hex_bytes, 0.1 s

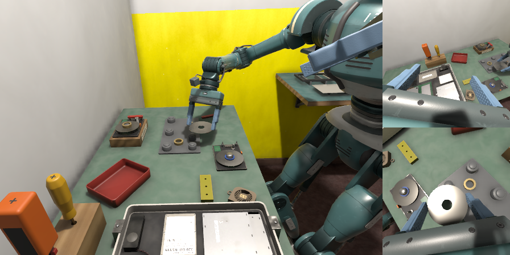R 22 384 707, -23 86 -45, -89 0 45, 83. L 163 80 306, -87 46 18, 35 33 87, 110. Base. Camera 461, -2 49 87, 100 3 0

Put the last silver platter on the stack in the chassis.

87C6F984C82B80679D54E800800800800800800000800800800
